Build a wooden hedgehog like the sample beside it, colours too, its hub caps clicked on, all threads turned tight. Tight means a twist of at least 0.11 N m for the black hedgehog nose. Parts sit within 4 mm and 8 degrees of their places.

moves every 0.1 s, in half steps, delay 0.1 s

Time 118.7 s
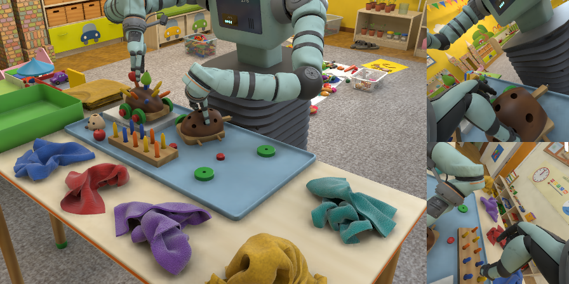C528 R450595529500600501498501400035t513506604i513572605m505537562e421570618 L491630536515597521544513411059t513509603i512412604m505463563e563600518

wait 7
Lt500499501i500502501
Lt500491501i500509501
hold
hold
Lt500495500i500505500
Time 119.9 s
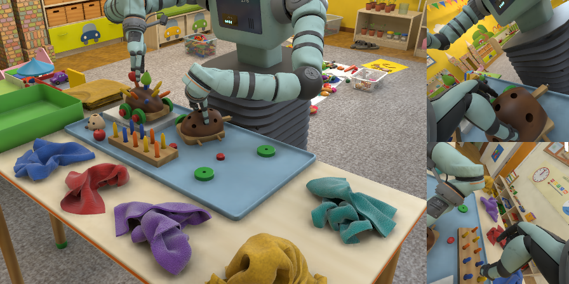C528 R450595529500600501498501400035t513506604i513572605m505537562e421570618 L491630536515597521544513411047t513501605i513421605m505463563e563600518

Lt500495500i500506500
Lt500495500i500506500
Lt500501500i500501500
Lt501489500i501511500m500500499
Lt501478499i501521499m500500497
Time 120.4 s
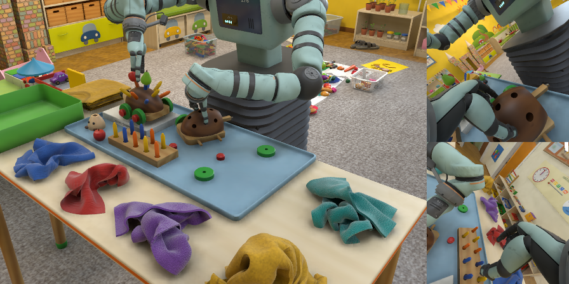C528 R450595529500600501498501400035t513506604i513572605m505537562e421570618 L491630536515597521544513411042t512499604i512425605m505463563e563600518

Lt502470497i503528496
L501500502499498498500m500500497
L501500502497498497500t502470496i503528495m500500497
L501502504495500495500
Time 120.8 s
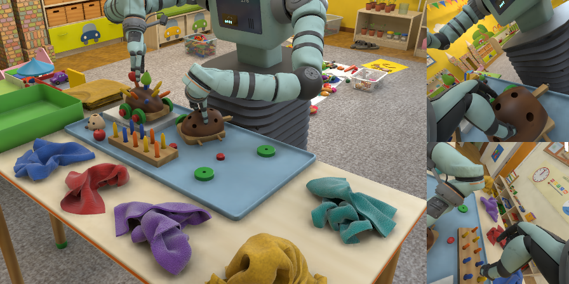C528 R450595529500600501498501400035t513506604i513572605m505537562e421570618 L491630536515597521544512411038t513496605i513428605m505463560e563600518

L501502504495502495500m500500497
L501504502494500493500
L499504502492500494500
L499504504492500494500m500500498
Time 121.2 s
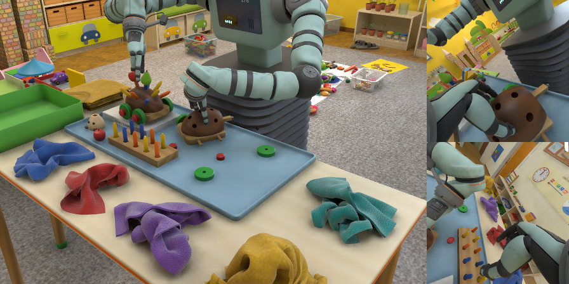C528 R450595529500600501498501400035t513506604i513572605m505537562e421570618 L491630536519597517545507411037t512495605i514429605m505463556e562598518

L501504504492500492500
L501504504492500492500
L499504504494500493500t503471495i501524496m500499498
L501504502497500497500
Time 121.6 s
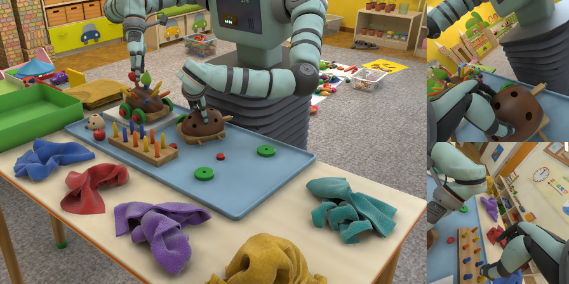C528 R450595529500600501498501400035t513506604i513572605m505537562e421570618 L491631536525596511545499411035t512495605i514432605m505463554e560597517

hold
hold
hold
L501502502
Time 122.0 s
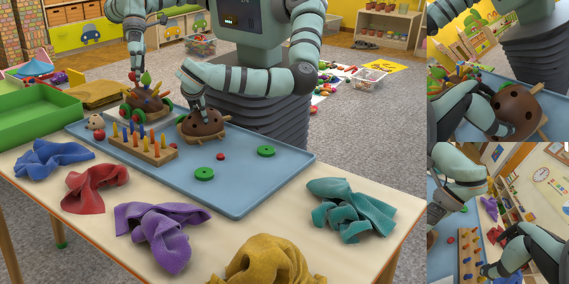C528 R450595529500600500498500400035t513506604i513572605m505537562e421570618 L491631536526596510545497411035t513494605i513432605m505462553e560596517

L501496502t503467494i502526495
L501490502t503466493i502527494
L501480502500498500500
L499472502498492499500
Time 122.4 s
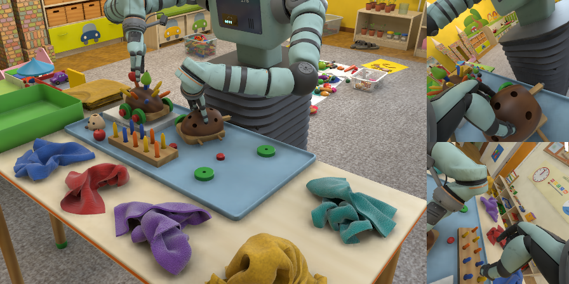C528 R450595529500600501498501400035t513506604i513572605m505537562e421570618 L491631536526596510545497411035t513494605i512432604m505462553e560596516

L499470502498480499500
L497468503498470499500
L496474501495456497500
L494482502495446495500
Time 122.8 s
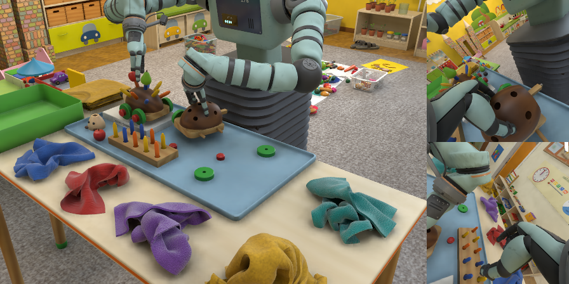C528 R450595529500600501498501400035t513506604i513572605m505537562e421570618 L491625536526596511556495418035t513494605i511432604m505462553e562593515

L494490502498442492500
L494492502503440489500e522500498
L494494500511444487500
L493496498521448484500
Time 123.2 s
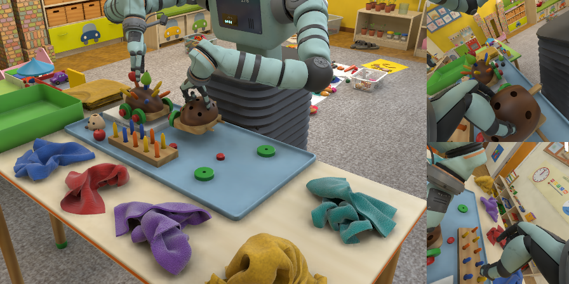C528 R450595529500600501498501400035t513506604i513572605m505537562e421570618 L489622537525594521585488449035t513494605i511432604m505462553e569592514

L495498497531452484500t501467493
L497498495540456486500
L497498495545458490500
L499500496547458496500
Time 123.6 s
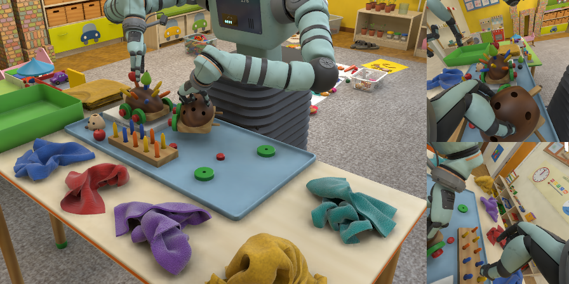C528 R450595529500600501498501400035t513506604i513572605m505537562e421570618 L488621536524583550597484480035t512494605i511432604m505462553e572592514

L501502498546456502500
L501504498547456504500
L500504500546458509500
L501504502545458513500
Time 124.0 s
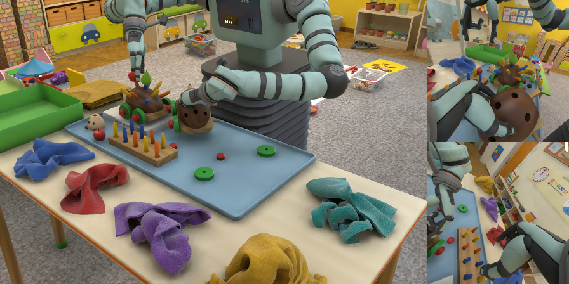C528 R450595529500600501498501400035t513506604i513572605m505537562e421570618 L487621536502559580599486508035t511494604i511432604m505462553e581599518

L501508502542458518500
L501512502538462519500
L499512504531470515500
L499514504521478511500
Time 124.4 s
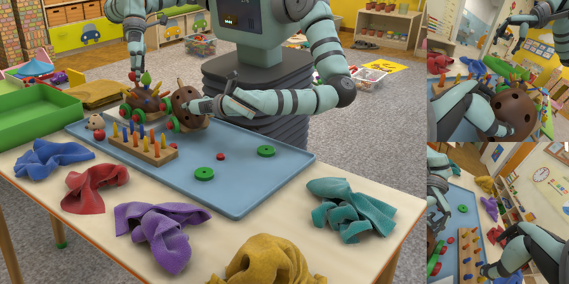C528 R450595529500600501498501400035t513506604i513572605m505537562e421570618 L486621536470530591594490534034t511494604i511432604m505462553e591611528

L499514504512486507500
L499510504505494505500
hold
L501502504
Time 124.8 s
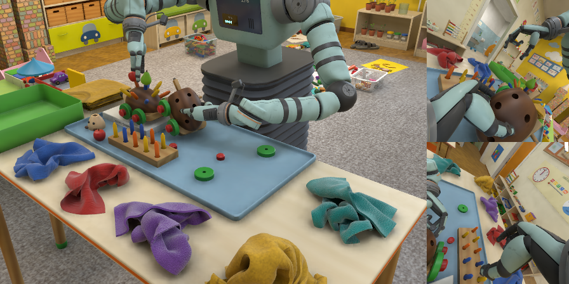C528 R450595529500600501498501400035t513506604i513572605m505537562e421570618 L485624536458518589589491544035t510494604i511432604m505462553e593616534

hold
hold
hold
L501500502503500505500
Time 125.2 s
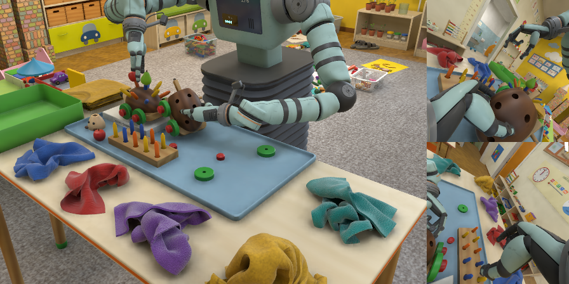C528 R450595529500600501498501400035t513506604i513572605m505537562e421570618 L485624536458518589590491544035t510494604i511432604m505462553e593617535

L501504502506500507500t505468494i505526495
L501508502508500508500
L501510502508500508500
L501508504
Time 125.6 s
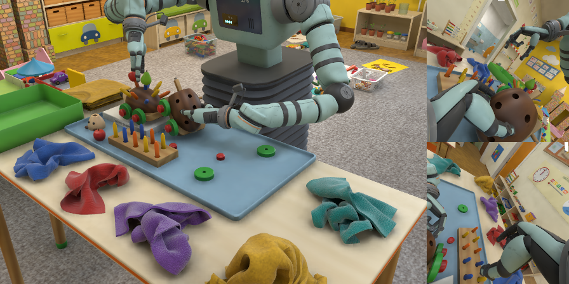C528 R450595529500600501498501400035t513506604i513572605m505537562e421570618 L485625536458513590590493543035t511494604i513432605m505462553e592619537

L501506502
Lt505469494i502525495
hold
hold
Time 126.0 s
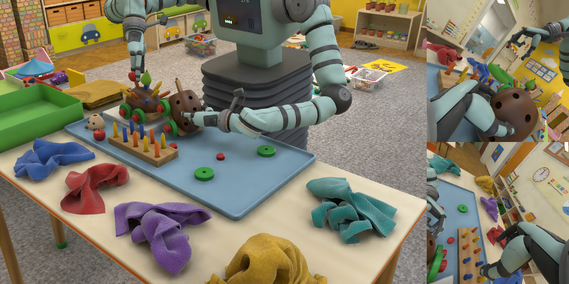C528 R450595529500600501498501400035t513506604i513572605m505537562e421570618 L485626536458510590590494543035t511494604i513432605m505462553e591620538

hold
hold
hold
hold
